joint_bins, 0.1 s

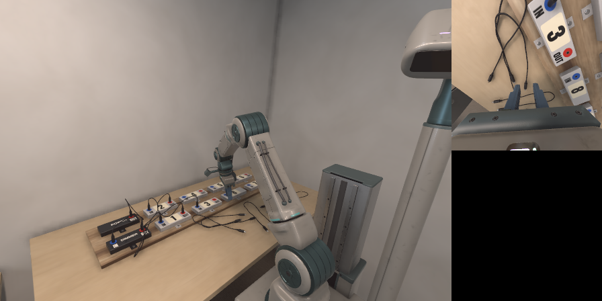R joints 95 35 -18 93 0 54 -85, -141 -505 121, -16 7 -98, -42 -91 1, 26. Torso joints 515. Base. Camera 504 187 646, -63 -72 -30, -76 65 4

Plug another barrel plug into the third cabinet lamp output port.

121 129 120 135 116 122 133 61 128 128 128 128
